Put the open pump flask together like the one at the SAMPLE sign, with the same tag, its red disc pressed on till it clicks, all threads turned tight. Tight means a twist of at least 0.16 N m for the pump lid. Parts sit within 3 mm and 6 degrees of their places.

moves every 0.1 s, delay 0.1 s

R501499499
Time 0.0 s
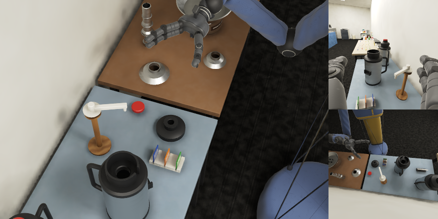C553 R508776514447508416415500553152t500408677i515590678m485590678e633842592

B503502500
B512509500
B523517500
B533524499
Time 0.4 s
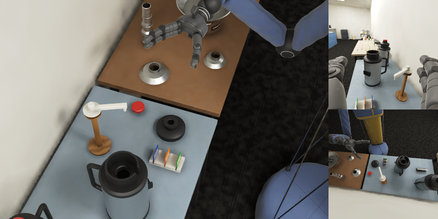C553 R505776512447507416416500554152t500408677i515590678m485590678e631842591

B541529499
B545532500
B547534500
B545533500
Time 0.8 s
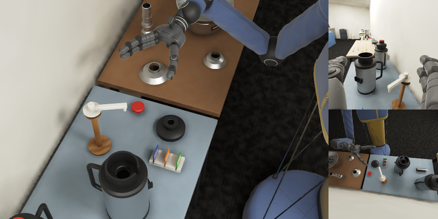C553 R484777499447508416416500554152t500408677i515590678m485590678e613842579

B540529500
B532524500
B523516500
B511508500
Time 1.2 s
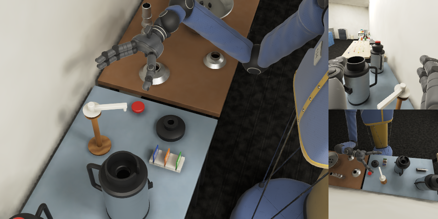C553 R468777488446508416416500554152t500408677i515590678m485590678e595842568

hold
hold
hold
hold
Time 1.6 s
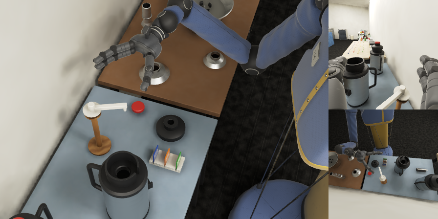C553 R467776488446507416416500554152t500408677i515590678m485590678e593842566

hold
hold
R502498499
hold
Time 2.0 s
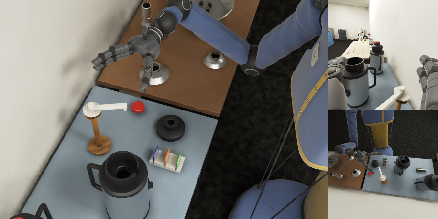C553 R466777488446508416416500554152t500408677i515590678m485590678e592842566

hold
R501499495502496505500t500501500i500499500m500499500
R501499490505492511500t500510500i500490500m500490500
R500498484508487518500t500512500i500488500m500488500e485486521
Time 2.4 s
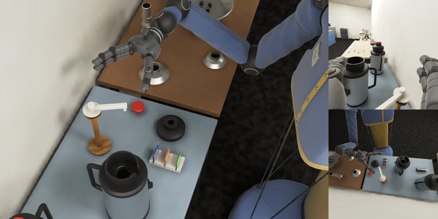C553 R467776486450507414414494550152t500409677i515589678m485589678e591842566

R501498478510482524500t500511499i500489499m500489499e476476534
R501499475512478529500t500508499i500490499m500490499
R501499473512475532500t500507500i500489500m500489500
R500497473512475532500t500506500i500488500m500488500
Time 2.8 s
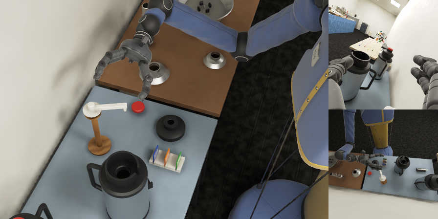C553 R467776477474506404414454520127t500423676i515573678m485573678e580833576

R500497475512477531500t500506500i500488500m500488500
R500498476511477530500t500507500i500488500m500488500
R500498477510478529500t500508500i500488500m500488500
R500498477510479528500t500508500i500488500m500488500
